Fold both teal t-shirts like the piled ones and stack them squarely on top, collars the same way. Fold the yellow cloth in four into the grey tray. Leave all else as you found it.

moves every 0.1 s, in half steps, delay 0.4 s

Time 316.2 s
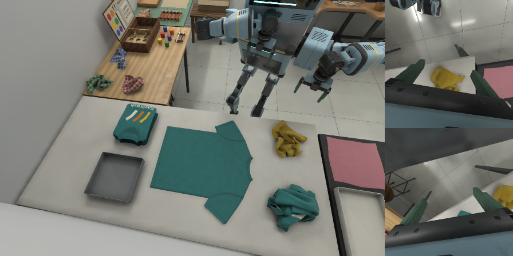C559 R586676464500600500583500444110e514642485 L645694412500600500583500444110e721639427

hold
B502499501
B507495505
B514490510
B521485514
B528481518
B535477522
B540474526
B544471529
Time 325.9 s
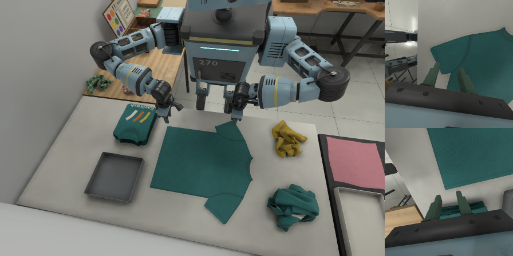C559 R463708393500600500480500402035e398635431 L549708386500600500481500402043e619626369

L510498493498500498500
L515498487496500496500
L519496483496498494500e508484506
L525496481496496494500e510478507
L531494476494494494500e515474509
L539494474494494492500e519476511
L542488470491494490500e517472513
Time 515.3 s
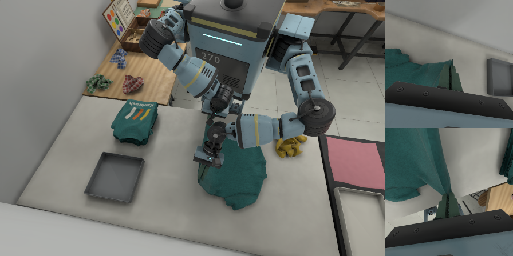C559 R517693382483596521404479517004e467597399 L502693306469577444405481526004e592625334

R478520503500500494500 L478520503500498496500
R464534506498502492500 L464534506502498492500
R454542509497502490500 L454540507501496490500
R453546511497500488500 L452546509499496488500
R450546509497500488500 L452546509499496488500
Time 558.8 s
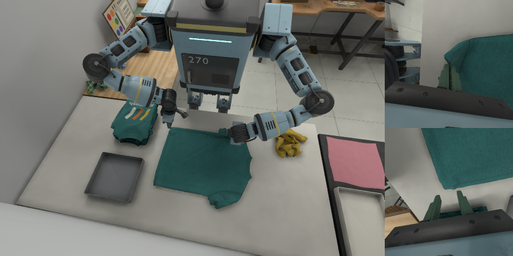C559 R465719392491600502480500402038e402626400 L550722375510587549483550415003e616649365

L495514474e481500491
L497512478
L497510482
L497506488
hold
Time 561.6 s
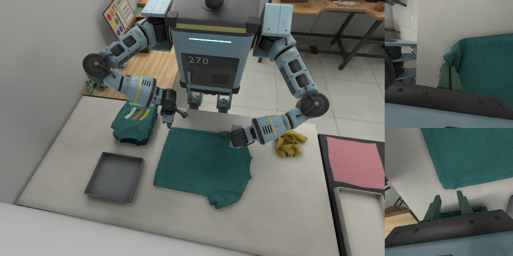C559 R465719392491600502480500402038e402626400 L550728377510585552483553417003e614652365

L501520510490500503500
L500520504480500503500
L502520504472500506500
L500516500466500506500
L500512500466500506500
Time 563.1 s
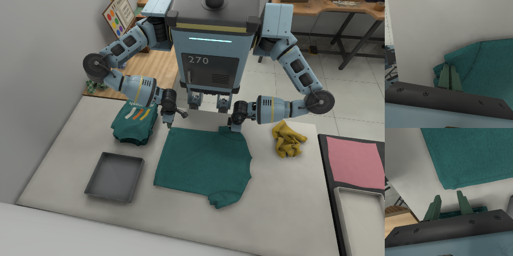C559 R465719393491600502480500402038e402626400 L551735385500600502480502402004e624655372

L502506508
L502506508502500498518
L505504510
L505504510500500500508
L505504510
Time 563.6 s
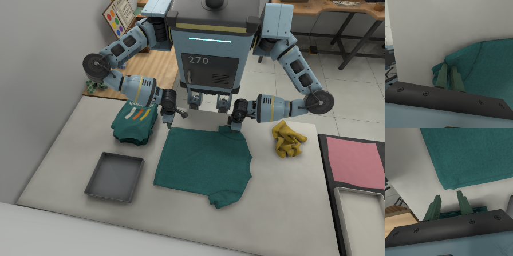C559 R465719392491600502480500402038e402626400 L552735386499600500480500402017e625655373

L505504510500500498506
L503504510
L502504508
L502504508
hold
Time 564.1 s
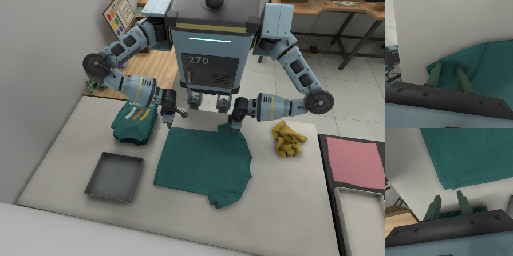C559 R465719393491600502480500402038e402626400 L552735388499600500480500402041e625656373

L502496504e500494496
L502484504502500500503e502488494
L502468504
L502460506
L503460510
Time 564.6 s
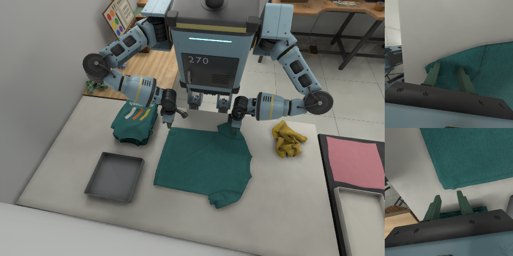C559 R465719393491600502480500402038e402626400 L553735390500600500480500402042e625657374

L501466512
L501476510
L502484508500500500497
L502492504
hold
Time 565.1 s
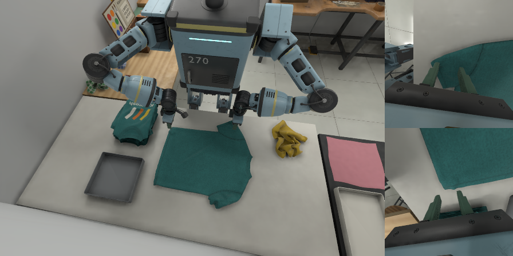C559 R465719392491600502480500402038e402626400 L553726392500600500480500402045e626653373

hold
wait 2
R500510498500500496497 L496504506
R498520496500500494496 L495510514500500500497
R496532494497500490500 L493518518
R496538494497500490500 L493524520
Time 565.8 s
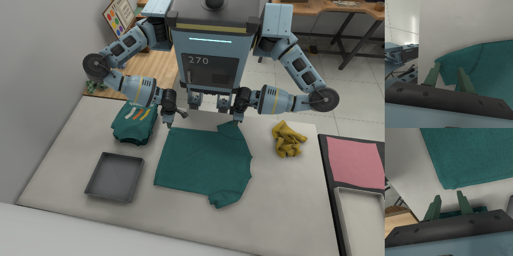C559 R465719392491600502480500402038e402626400 L553723393500600500480500402042e627652372

R496542496500500492500e487536517 L495530514
R498542498500500494500e489544519 L497532510
R498540498e497538512 L498532504
R500534498 L500530500
R500526500 L502524500
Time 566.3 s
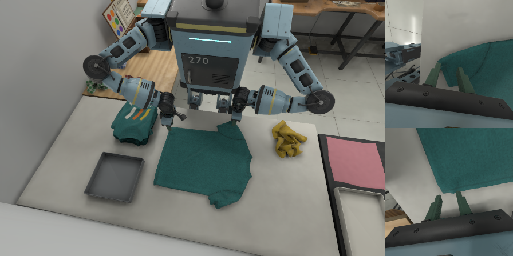C559 R464726391497600501480500402034e400630403 L552727396500600500480500402039e624656373

R500518502500500500497 L502518500
R500508500498498500496 L500510502500500500497
hold
R498508502502500500500
R498508502502500500503
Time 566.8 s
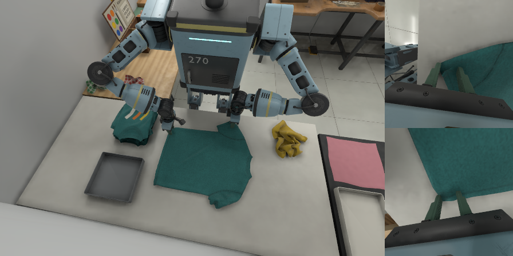C559 R464735391500600501480501402034e399639405 L552735398500600500480500402039e623660374

hold
hold
hold
R498508496500502500494 L500506494502500500496
R498508492500502500490 L499506490502500500490
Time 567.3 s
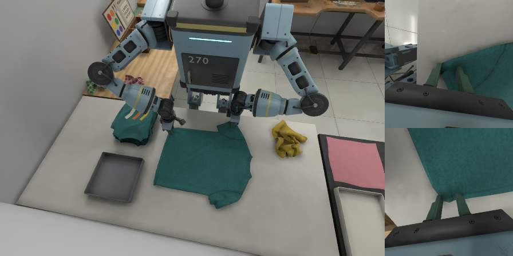C559 R464735391500600500481500402030e399639405 L552735398500600500480500402036e623660374

R498508492 L499506490
R496508492502500502494 L499506490500500498494
R495508490 L499506488
R496508492500500500495 L499506490500500500494
R498508492 L499506490
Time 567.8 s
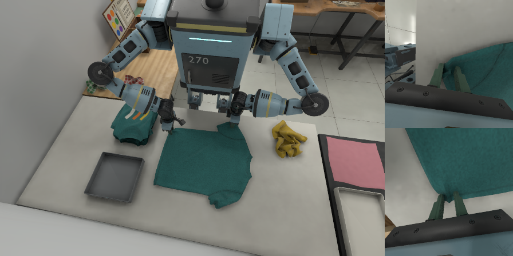C559 R464735390501600500480500402023e399639405 L551735397499600500480500402026e623660374

R498508494500500500496 L500506492500500500495
R498508492 L499506490
R496508494500500500495 L499506490500498500495
hold
hold
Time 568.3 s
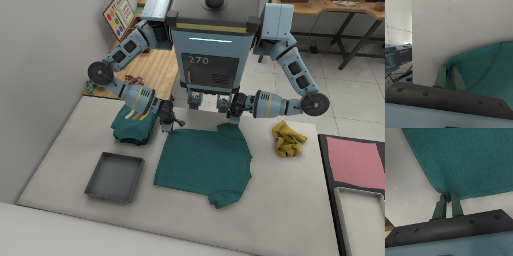C559 R464735389500600500480500402013e400639405 L551735395500600500480500402014e623659374

hold
R498508498
L500506496500500498490
hold
hold
hold
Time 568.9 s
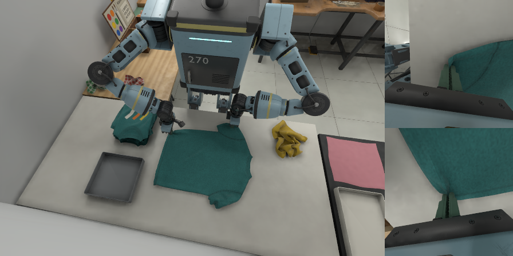C559 R464735388501600500480500402004e400639405 L551735394499600500480500402003e623659373

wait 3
R498504498 L500492496e500490494
R498498498 L500476492e501482490
R498490496 L497456486
R498484496 L497444484
R500480494 L497442480
R500482494 L495448476
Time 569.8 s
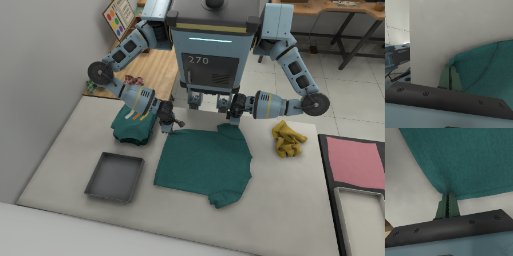C559 R464735387501600500480500402004e400639405 L551735394500600500480500402003e623658373

R498484492502500500500 L494454470502500500500
R497486490506500500500 L494456464504500500500
R497488488508500500500 L492458458508500500500
R499488486510500499500 L489462453510500497500
R497490484512500497500 L489472447510500497500
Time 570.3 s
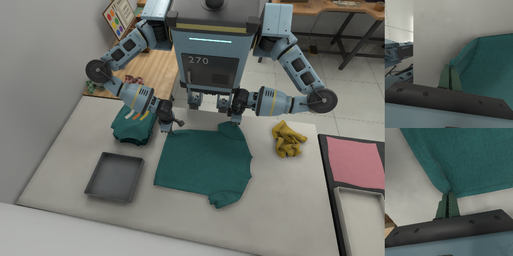C559 R463731386500600500480500402004e399636405 L550721389500600500480500402003e624650370

R497492484512500497500e508488492 L489480445510500497500
R497496484510500497500e508490492 L489488445510500499500
R497496484508500498500 L489494443508500500500
R497498484508500498500 L491500440508500498500
R497498482508500498500 L491500440508500498500e477490485
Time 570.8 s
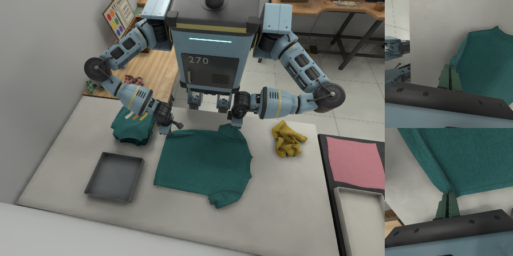C559 R462728382501600507480507402004e399633404 L548710377502600507480507402003e623642367

R497500482510500499500 L489500441508500500500
R495500484510500499500 L489502441508500500500
R497502484508500498500 L489508443508500498500
R497504484508500498500 L489518445508500498500
R497506486510500497500 L491530446508500498500
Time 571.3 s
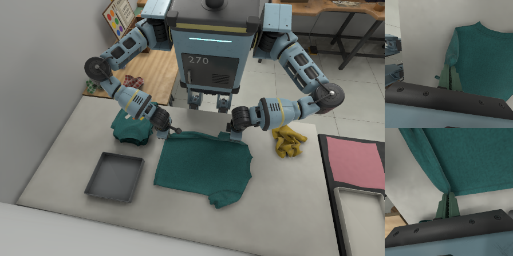C559 R461727378503599515480515403004e401632402 L545708362503599516481516403003e618639363

R497508486510500497500 L491536448508500500500
R497510488510500497500 L492540456508500500500
R499510490510500497500 L494542464508500498500
R498512492510500499500 L494548468508500498500
R498514492508498500500 L497552474508500498500
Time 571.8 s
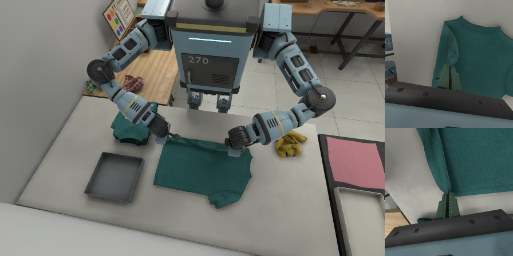C559 R460727373505597524480524405004e404633400 L541712346505597524481525405003e610641360

R500514494508500498500 L497550480506500498500e460522498
R500512496508500498500 L497546486506500500500e464518498
R500510498506500500500 L497536490504500500500
R500508498504500500500 L500528496504500500500
L500514498
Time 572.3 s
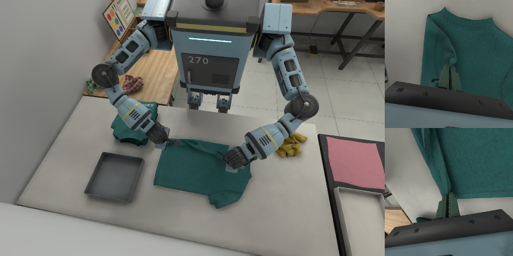C559 R460730371506594532481533407004e407637397 L540724337507594533482533408003e598648359

hold
hold
hold
hold
R500500500496500500500 L500500492496500500500
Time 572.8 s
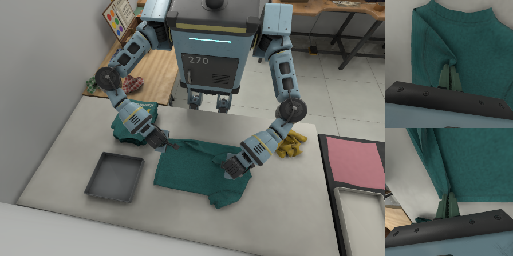C559 R460733370508593537482537409004e409640396 L539733335507593537482538409003e592652359

R500500498492500502514 L499500486492500500515
R498496494490500503500 L497498486490500501500
R497496490488500503511 L497496488488500503509
R497498486486500503500 L497496488486500503500
R497500484482500503500 L497500484480500503500
R495504480474500505500 L497504480474500505500
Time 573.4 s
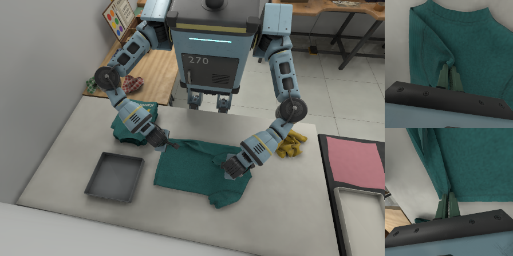C559 R460733370507594534481534408011e409639397 L539733333507594534482535408013e592652359

R495506474468500506500e492482502 L497504476470500506500
R496504470470500506500 L494502472470500506500
R496500468474500505500 L492500468474500505500
R498500464478500505500 L492502464478500505500
R498500462480500503500 L492502462480500505500
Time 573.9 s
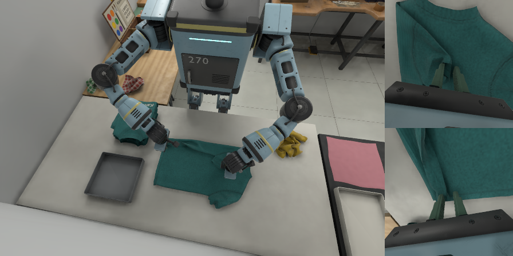C559 R459732366504598518480518404022e407636398 L538732329504598518481518404022e597650359

R500500466486500503500 L494500466486500503500
R500498472494500502503 L495496474494500500503
R501490476 L495488478
R499480482498500500504 L497482482498500500504
R499474488 L497476486
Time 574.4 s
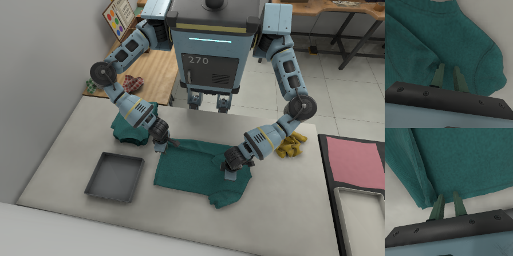C559 R458733357499600495480495402022e406634397 L536733320499600495480494402022e599649359

R500474492 L499474490500500500500e500480494
R502478494 L500478494
R502482496 L500484496500500500504
R500482494 L500484496
R500476492500500500503 L500478494500500500506
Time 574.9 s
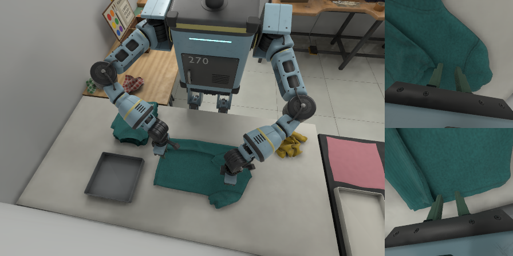C559 R458729351498600491480491402029e407632396 L535729314498600491480491402029e598648359

R501468488 L497468490
R501462484 L495460486500500500504
R501462484 L497460486
R501466486 L497468488
R499474490 L499474490
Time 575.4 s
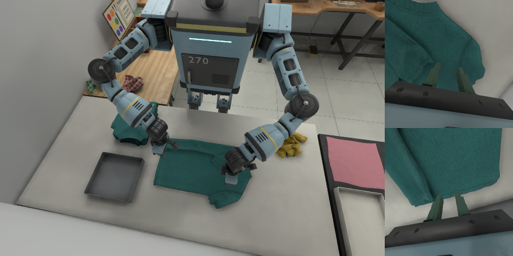C559 R458723349498600491480491402031e407629396 L535724313498600491480491402039e598644358

R500482492 L498482494
L500492496
R500498498 L500498498500500500503
hold
hold
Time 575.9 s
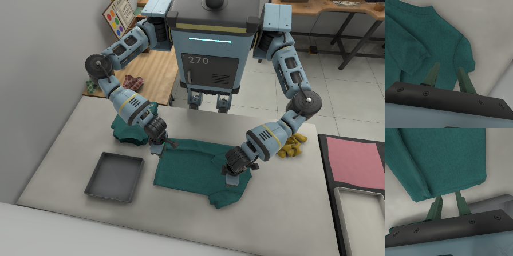C559 R458714345498600491480491402032e407625396 L534714310498600491480491402043e598640356

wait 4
R500500502
hold
hold
hold
R500498498 L500498500
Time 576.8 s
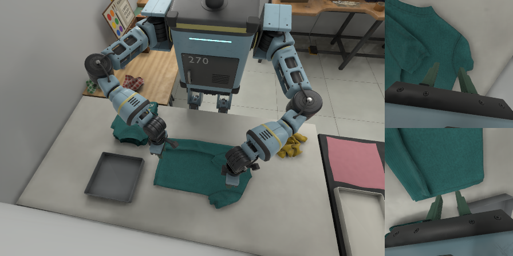C559 R458713345498600491480491402032e407624396 L534713309498600491480491402046e597640356

L500496500
R500496500e494498494 Le507502490
Re487504491 L500498500e513508483
Re481514489 Le517516481
Re482512493 L498488496e517514481
Re481518491 Le515520481
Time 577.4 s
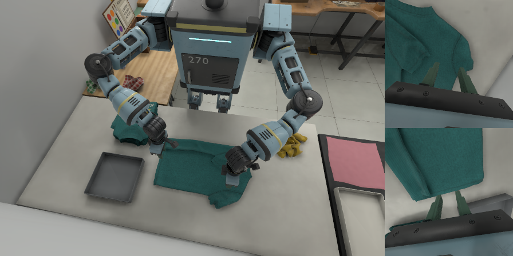C559 R458713345498600491480491402032e407624396 L534712309498600491480491402046e598640356

Re481522491 Le517524481
Re482524493 Le517528481
R502496498e482526495 Le513530483
R502498500e486528495 L500498500e511530485
Re486526497 Le509528485
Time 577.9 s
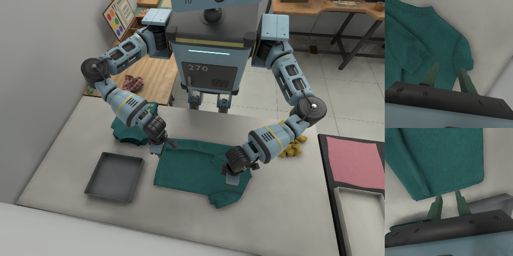C559 R458713345498600491480491402032e403628394 L534713309498600491480491402046e601644352

R500500500e488528497 L500500500e507528486
Re488528499 Le507530488
Re490528499 Le505530490
R500500500e492526498 L500500500e503528490
Re492526498 L500502500e501526490
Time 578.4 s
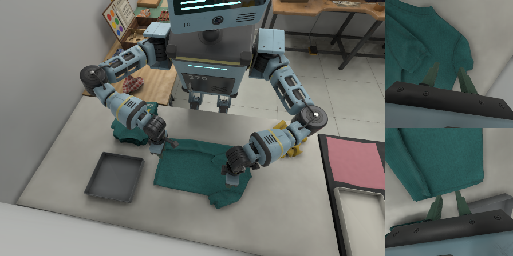C559 R458713345498600491480491402032e398635392 L534713309498600491481491402046e605652347

Re494524500 Le502524492
R500500500e496518500 Le500518494
R502502500502500498500e498514500 Le500516496
Re498512500 L498502500e498512496
R500504500500500500500 L500506500502500500500e500512498
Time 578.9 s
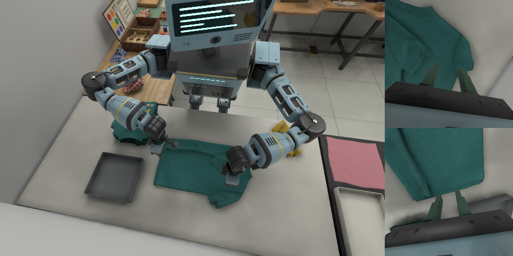C559 R458713345498600491480491402032e396643392 L534713309498600491480491402046e607660344

Le498504498
L500502500
hold
hold
hold
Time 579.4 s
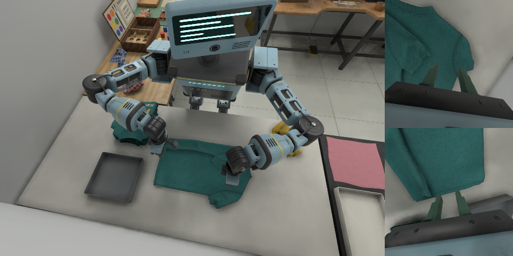C559 R458713345498600491480491402032e395646392 L534713309498600492481491402046e607664343

R495504490502500500500 L497504490
R493510476 L493508478502500500500
R488516461504500500500 L488512467504500498500
R485520451504500500500 L486516457504500498497
R483520447504500498500 L485516453504500500500
R483520447504500498500 L485516453504500500500
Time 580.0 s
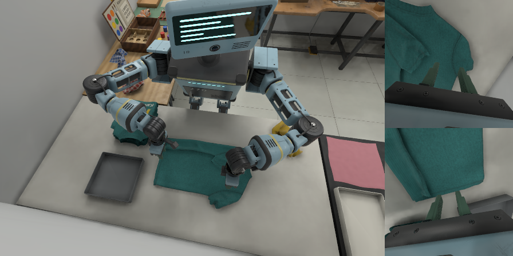C559 R458714343498600492480492402032e395647391 L533713308498600492480492402046e606664343

R485520447506500500500 L485516453504500500500
R485520449 L485516455504500498500
R485518453504500500500 L486514457
R486516459 L488512463502500500500
R490510469502500500500 L492508472
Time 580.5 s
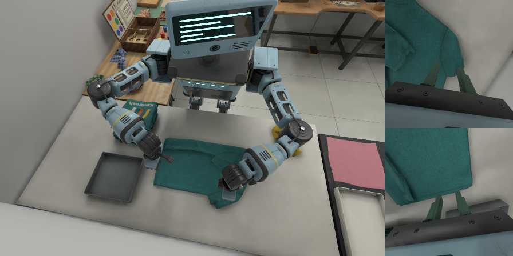C559 R454719330500600496480496402032e399651387 L529717296499600497480497402043e596665340

R495508480 L495506482500500500500
R497504490 L497502490
hold
L500500500500500500500
hold
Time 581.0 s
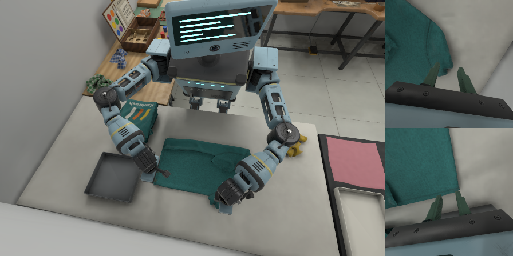C559 R450723319500600500480500402032e405655381 L526721287500600500480500402043e585667339

R500502500 L500502500
R500508498 L496508500
R498516498 L494516502500500500497
R500524498 L492524502
R500532498e504506498 L492530504
R500534500e504512496 L494536502
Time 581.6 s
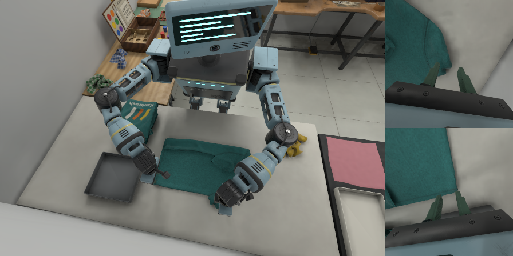C559 R450724318500600500480500402032e405655381 L526721286500600500480500402043e583667339

R498532498e502516498 L498536502e496512500
R498530500e502516498 L500534500
R500524498e504508498 L500524500
R500522502e502510498 L500524502
R500512500 L500514498
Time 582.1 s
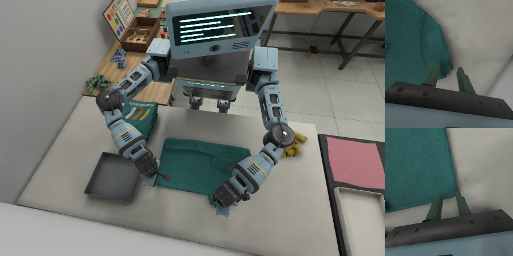C559 R450731318500600500480500402032e406657380 L524729287500600500480500402040e582670339

L500508500
hold
R500504500
hold
R500504500500500500496 L500500500500500500494
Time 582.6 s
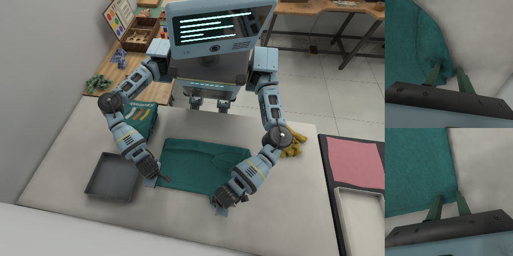C559 R450736318500600500480500402032e407661379 L524735287500600500480500402040e581673339

R500504504 L500502502
R502504508500500500494 L502502506500500500490
R503504510 L502502508
R500504508500500500496 L500500506500500500494
R500504506 L500500504
R500504506500500500495 L500502504500500500494
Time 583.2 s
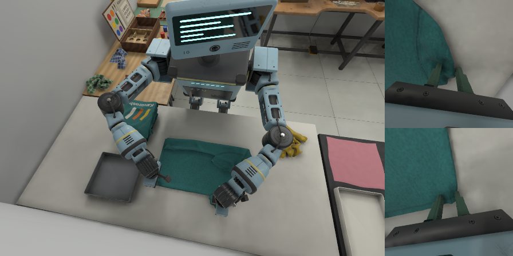C559 R450736318500600500480500402022e407661379 L524735287500600500480500402028e581673339

R500504506 L500502504
R500504506500500500496 L502500504500500500494
R500504506 L502500506
R500504506
R500504506 L500502504
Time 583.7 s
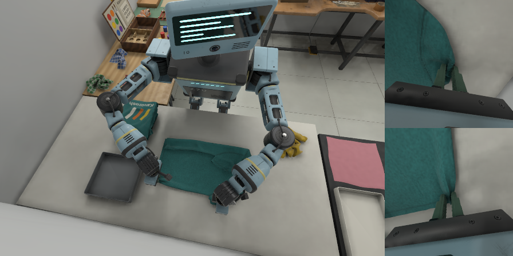C559 R451736320500600500480500402013e406660380 L525735289500600500480500402016e583673340

hold
hold
R498504500502500500492 L500502500500500500495
L500502500500500500495
hold
